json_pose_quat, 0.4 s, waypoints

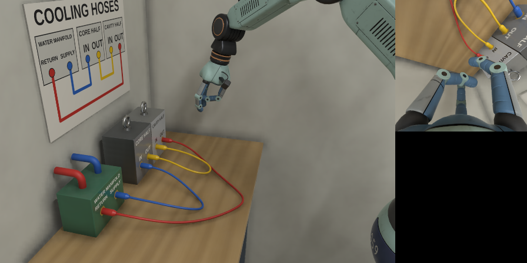R 485 -414 188, 24 -3 -97, 96 -11 24, 33, tips 0 24 116, 21 13 147, -22 13 147. Base. Camera 401 604 565, 10 -90 -41, -99 -11 0
{"arm": {"position": [0.485, -0.414, 0.188], "rotation": [0.093, 0.742, 0.659, 0.079], "gripper": 0.033, "thumb": [0.000, 0.024, 0.116], "index": [0.021, 0.013, 0.147], "middle": [-0.022, 0.013, 0.147]}, "base": [0.000, 0.000, 0.000]}

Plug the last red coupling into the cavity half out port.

{"arm": {"position": [0.482, -0.414, 0.188], "rotation": [0.094, 0.747, 0.654, 0.078], "thumb": [0.000, 0.023, 0.116], "index": [0.022, 0.013, 0.147]}, "base": [0.001, -0.001, 0.000]}
